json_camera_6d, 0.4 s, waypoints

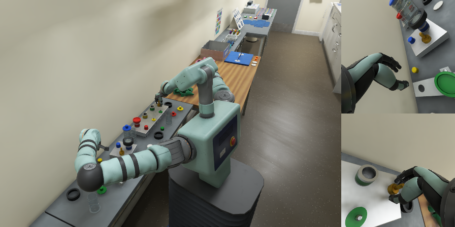R -83 -70 1733, -2 83 56, -51 -49 71, 33, tips 9 16 104, 19 62 105, 3 61 105. L -380 196 1222, -22 81 54, 3 56 -83, 37, tips 13 -15 104, 18 -64 105, 3 -64 105. Base. Camera 1764, 2 -83 -56
{"right": {"position": [-0.083, -0.070, 1.733], "rotation": [-0.861, 0.274, -0.429, -0.509, -0.490, 0.708], "gripper": 0.033, "thumb": [0.009, 0.016, 0.104], "index": [0.019, 0.062, 0.105], "middle": [0.003, 0.061, 0.105]}, "left": {"position": [-0.380, 0.196, 1.222], "rotation": [0.974, 0.171, 0.146, 0.026, 0.558, -0.829], "gripper": 0.037, "thumb": [0.013, -0.015, 0.104], "index": [0.018, -0.064, 0.105], "middle": [0.003, -0.064, 0.105]}, "base": [0.000, 0.000, 0.000]}

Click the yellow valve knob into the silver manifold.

{"right": {"position": [-0.083, -0.090, 1.719], "rotation": [-0.860, 0.276, -0.429, -0.510, -0.490, 0.707], "gripper": 0.037, "thumb": [0.012, 0.015, 0.104], "index": [0.018, 0.064, 0.105], "middle": [0.003, 0.064, 0.105]}, "left": {"position": [-0.381, 0.201, 1.250], "rotation": [0.974, 0.169, 0.148, 0.029, 0.560, -0.828], "gripper": 0.037, "thumb": [0.013, -0.014, 0.104], "index": [0.018, -0.064, 0.105], "middle": [0.003, -0.065, 0.106]}, "base": [0.000, 0.000, 0.001]}
